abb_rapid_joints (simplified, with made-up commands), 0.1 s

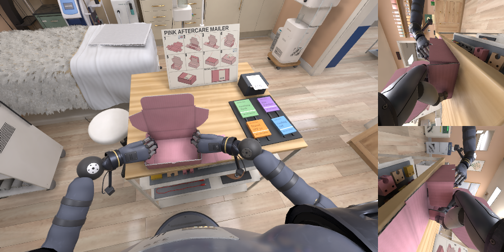R joints -5 36 -24 120 61 -37 -96, 449 -98 918, 79 21 -58, -18 98 10, 0, tips 15 37 125, 20 49 125, 4 52 124, -13 51 122, -27 49 109. L joints -10 23 -9 118 69 -53 -107, 447 113 914, 75 -24 -62, 18 97 -17, 18, tips 15 -31 125, 21 -65 126, 4 -61 126, -12 -59 121, -27 -60 109. Torso joints 780. Base. Head -8 54. Camera 122 -10 1481, 58 -8 -81, -14 -99 0
T_ROB_R: MoveAbsJ [-4.7,35.9,-23.9,120.2,61.4,-36.9,-96.1], v10, fine, tool0;
T_ROB_R: g_MoveTo 0.0;
T_ROB_R: Set_thumb [14.9,36.7,124.7];
T_ROB_R: Set_index [20.3,49.1,125.1];
T_ROB_R: Set_middle [4.0,51.8,123.6];
T_ROB_R: Set_ring [-13.2,51.4,122.4];
T_ROB_R: Set_little [-27.5,48.7,109.0];
T_ROB_L: MoveAbsJ [-9.7,23.3,-8.7,118.1,68.6,-53.2,-107.4], v10, fine, tool0;
T_ROB_L: g_MoveTo 17.6;
T_ROB_L: Set_thumb [15.4,-30.7,124.7];
T_ROB_L: Set_index [21.4,-65.2,125.6];
T_ROB_L: Set_middle [3.5,-61.4,125.6];
T_ROB_L: Set_ring [-12.3,-58.7,121.5];
T_ROB_L: Set_little [-27.4,-59.6,108.7];
Set_torso [779.7];
Set_base [0.0,0.0,0.0];
Set_head [-8.1,54.1];

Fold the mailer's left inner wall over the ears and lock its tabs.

T_ROB_R: MoveAbsJ [-7.3,35.0,-23.7,120.1,60.2,-33.2,-99.6], v150, fine, tool0;
T_ROB_R: Set_thumb [17.9,55.9,117.6];
T_ROB_R: Set_index [19.8,42.4,122.3];
T_ROB_R: Set_middle [4.1,50.3,123.3];
T_ROB_R: Set_ring [-11.9,47.3,120.8];
T_ROB_R: Set_little [-27.2,49.2,108.7];
T_ROB_L: MoveAbsJ [-9.6,23.2,-8.7,118.0,68.6,-53.2,-107.4], v10, fine, tool0;
T_ROB_L: g_MoveTo 15.2;
T_ROB_L: Set_thumb [15.5,-32.3,124.4];
T_ROB_L: Set_index [21.5,-65.0,125.5];
T_ROB_L: Set_middle [3.7,-59.7,124.7];
T_ROB_L: Set_ring [-12.3,-58.4,121.3];
T_ROB_L: Set_little [-27.3,-59.8,108.8];
